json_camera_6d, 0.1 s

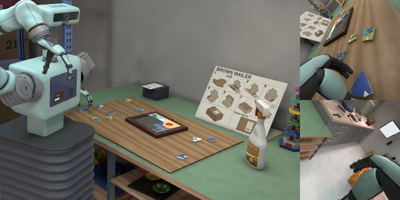R -286 -81 1255, -4 95 32, 90 18 -40, 81, tips 13 -10 103, 18 89 104, 3 90 105. L -395 30 2435, -4 95 32, -97 -11 20, 51, tips 13 -8 105, 18 -71 105, 3 -71 105. Base. Camera 874, 5 -95 -32
{"right": {"position": [-0.286, -0.081, 1.255], "rotation": [0.440, -0.267, 0.858, 0.897, 0.177, -0.405], "gripper": 0.081, "thumb": [0.013, -0.010, 0.103], "index": [0.018, 0.089, 0.104], "middle": [0.003, 0.090, 0.105]}, "left": {"position": [-0.395, 0.030, 2.435], "rotation": [-0.227, 0.300, -0.927, -0.973, -0.113, 0.202], "gripper": 0.051, "thumb": [0.013, -0.008, 0.105], "index": [0.018, -0.071, 0.105], "middle": [0.003, -0.071, 0.105]}, "base": [0.000, 0.000, 0.000]}

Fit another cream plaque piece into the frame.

{"right": {"position": [-0.286, -0.081, 1.255], "rotation": [0.440, -0.267, 0.858, 0.897, 0.177, -0.405], "gripper": 0.081, "thumb": [0.013, -0.010, 0.103], "index": [0.018, 0.089, 0.104], "middle": [0.003, 0.090, 0.105]}, "left": {"position": [-0.394, 0.037, 2.436], "rotation": [-0.227, 0.301, -0.926, -0.973, -0.113, 0.202], "gripper": 0.051, "thumb": [0.013, -0.007, 0.105], "index": [0.018, -0.071, 0.105], "middle": [0.003, -0.071, 0.105]}, "base": [0.000, 0.000, 0.000]}
